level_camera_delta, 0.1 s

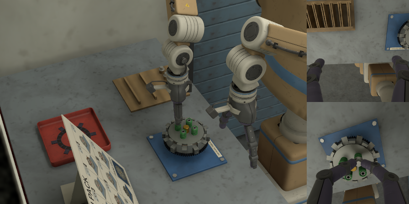R 43 1003 1121, 0 100 0, -6 0 100, 7, tips 0 -10 146, 0 13 146. L 180 879 890, 0 100 0, -39 0 92, 126, tips 0 75 146, 0 -74 147. Base. Camera 1128, -2 64 77, 100 3 0

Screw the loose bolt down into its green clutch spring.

R502500500500558500493t500515492i500477488 L500500500 B500500500
